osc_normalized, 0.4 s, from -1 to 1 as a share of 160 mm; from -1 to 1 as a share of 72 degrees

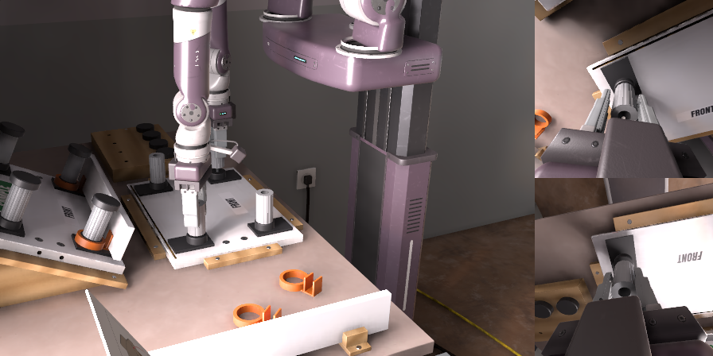R 269 -131 96, -1 0 -100, -1 100 0, 35. L 422 159 82, 0 1 -100, -56 -83 -1, 44. Base. Camera 772 1274 671, -38 -83 -40, -91 41 1

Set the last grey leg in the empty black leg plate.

[-0.004, -0.003, -0.061, 0.000, 0.000, 0.000, 0.47, 0.000, 0.005, -0.003, -0.005, 0.000, 0.338, 0.07, 0.000, 0.000, 0.000]
